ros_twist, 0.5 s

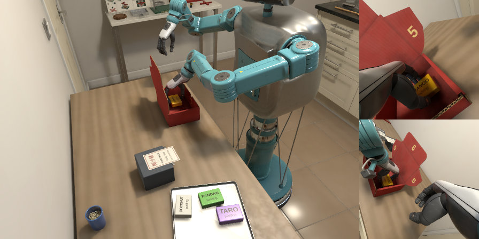R 430 -291 201, 0 0 -100, 90 43 0, 27, tips 15 26 125, 21 68 126, 4 68 125. L 470 -94 42, 2 0 -100, -100 1 -2, 45, tips 15 -17 124, 21 -77 125, 4 -78 125. Base. Camera 763 948 769, -22 -75 -62, -94 33 -6

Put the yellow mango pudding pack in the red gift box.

right_twist: {linear: {x: 0.000, y: 0.000, z: 0.000}, angular: {x: 0.00, y: 0.00, z: 0.00}}
right_gripper: {position: 0.027}
right_thumb: {thumb_x: 0.000, thumb_y: 0.000, thumb_z: 0.000}
right_index: {index_x: 0.000, index_y: 0.000, index_z: 0.000}
right_middle: {middle_x: 0.000, middle_y: 0.000, middle_z: 0.000}
left_twist: {linear: {x: 0.000, y: 0.000, z: -0.028}, angular: {x: 0.00, y: 0.00, z: 0.00}}
left_gripper: {position: 0.047}
left_thumb: {thumb_x: -0.002, thumb_y: 0.022, thumb_z: 0.003}
left_index: {index_x: 0.000, index_y: -0.016, index_z: 0.002}
left_middle: {middle_x: 0.000, middle_y: -0.010, middle_z: 0.002}
cmd_vel: {linear: {x: 0.000, y: 0.000}, angular: {z: 0.000}}
